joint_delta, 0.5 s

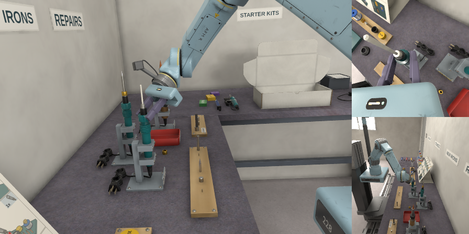R joints 55 48 10 90 34 74 29, 544 -318 200, 56 59 -58, 73 -69 1, 30. Torso joints 483. Base. Camera 411 347 404, 6 -95 -31, -100 -4 -7

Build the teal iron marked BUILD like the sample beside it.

R495433485658810293496471 B500500500
